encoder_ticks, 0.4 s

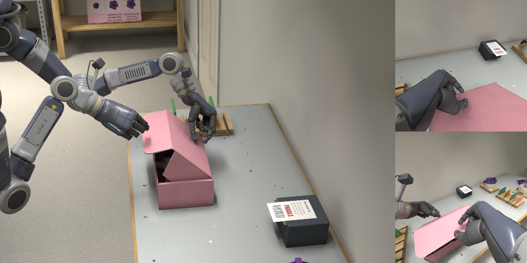R joints -65 14 23 121 -41 -88 85, 453 -14 224, 50 46 -73, 69 -73 2, 6, tips 15 31 124, 16 62 126, 6 43 74, -10 40 66, -21 39 60. L joints 3 46 -15 63 34 -77 27, 625 37 137, -22 -57 -79, -97 1 26, 6, tips 15 -31 124, 15 -63 125, 7 -43 74, -10 -40 66, -22 -39 59. Torso joints 666. Base. Camera 426 -1377 1041, 11 84 -53, 99 -13 0
1309,2212,2310,3423,1578,1051,3017,6,15,31,124,16,62,126,6,43,74,-10,40,66,-21,39,60,2084,2570,1873,2766,2437,1177,2357,6,15,-31,124,15,-63,125,7,-43,74,-10,-40,66,-22,-39,59,666,0,0,2048

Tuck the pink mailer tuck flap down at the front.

1309,2211,2307,3396,1593,1063,3026,6,15,31,124,16,62,126,6,43,74,-10,40,66,-21,39,60,2088,2569,1867,2766,2441,1180,2358,8,14,-30,125,15,-63,125,6,-43,73,-10,-40,66,-22,-39,59,666,0,0,2048
